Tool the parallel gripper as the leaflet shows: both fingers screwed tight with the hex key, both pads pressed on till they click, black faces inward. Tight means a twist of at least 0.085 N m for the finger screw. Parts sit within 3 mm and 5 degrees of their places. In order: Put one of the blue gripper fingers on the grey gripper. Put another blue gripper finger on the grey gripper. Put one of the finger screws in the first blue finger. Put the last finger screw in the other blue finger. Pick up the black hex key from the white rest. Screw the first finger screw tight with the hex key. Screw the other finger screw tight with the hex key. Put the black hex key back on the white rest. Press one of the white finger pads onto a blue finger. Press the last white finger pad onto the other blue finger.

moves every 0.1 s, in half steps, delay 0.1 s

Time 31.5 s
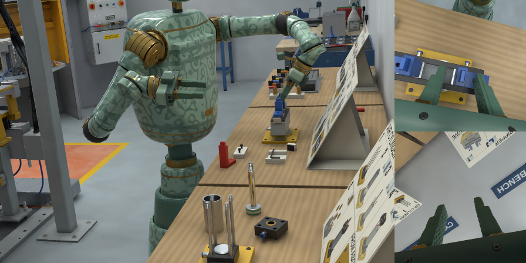C517 R498587643598510482521459589042e405625693 L564623735448584515527500596042e583560797

R592498574534464501500 L537446508498476493500e509484535
R586496582532464505500 L547452524497456488500
R579498584530466511500 L555462537494440485500
R571498591526466515500 L560470547491430485500
R565502596525464520500 L562478553490426487500
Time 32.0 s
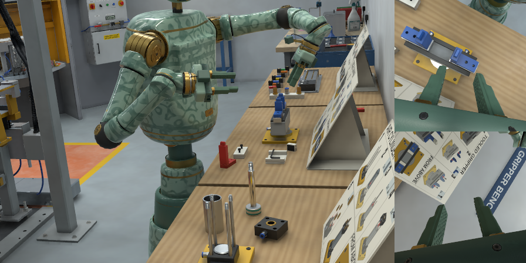C517 R525587664597511520493430572042e418625676 L576609738454589497496502600042e586555811

R558508598523466526500e575484442 L564484558488426493500
R551514601519468530500 L563484559484426498500
R544522603516470538500 L562486561482428501500
R534534603513472545500 L562490561478430506500
R520548594507478553500 L563492562476430512500
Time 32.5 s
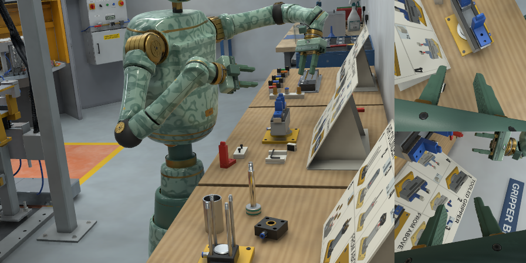C517 R540590690582527551495416553042e438620661 L593604753474588460434515574042e582554844

R508560585499484560500 L564494565473430515500
R497572566492492562500 L562496566469432517500
R488580544487500563500 L559502564467436520500
R478584518482510562500e554472486 L556510559466440521500
R471584495478518561500e540472488 L551516552467448520500
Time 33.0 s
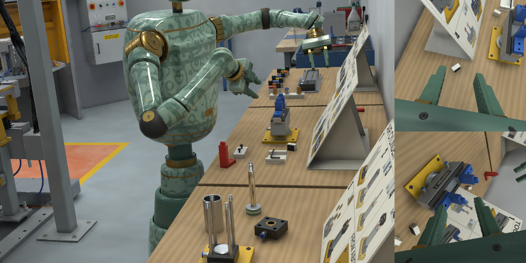C517 R542608710552564557534423555042e459612653 L610603770499571429402513515042e569561869

R465582470473526558500e527468485 L536516538475462516500
R460578451468532554500 L520512523483476509500
R455574434468538548500 L507508511491488505500
R452564422466542544500
R449554415465544539500e492452471
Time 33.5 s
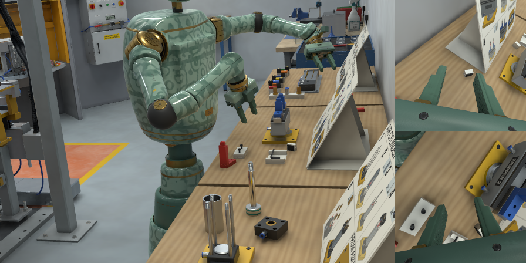C517 R534628703524592532575461554042e464604649 L619606778514556418402500483042e562565877

R451542416467542533500e490442467
R462528435476532522500e493456477
R476514459485520513500e495472486
R488506480492510507500
hold
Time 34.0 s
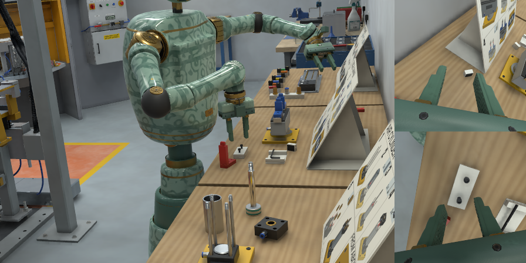C517 R522640684502600502596497528042e462593643 L619607778514556418402499482042e562565877

L500500500
hold
R502500501
R502510501
R500520503502498501500
R502534504e500508503
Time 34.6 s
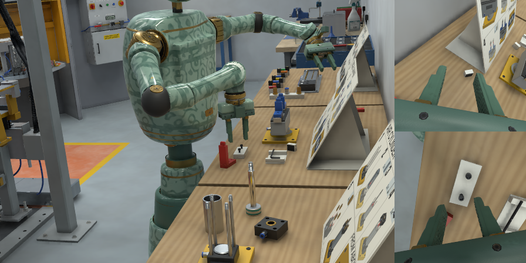C517 R522641682500600500597500526042e462593643 L619607778514556418402499482042e562565876

R503540502e503504502
R502532501
R499520502
hold
R500502500
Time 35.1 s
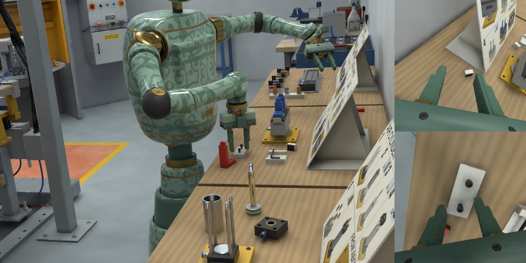C517 R522649683499600501596500527042e462595644 L619607778514556418402499482042e562565876

hold
hold
R498500499501498498460
R498500499501500498460
R498498499500500500460
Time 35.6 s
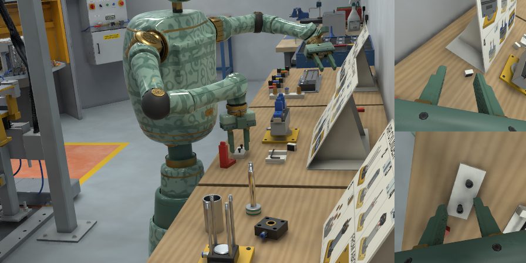C517 R522650683500600501596499527024e461595644 L619607778514556418402499482042e562565876

hold
hold
hold
R499492502
R499480502
R505462504498504499500
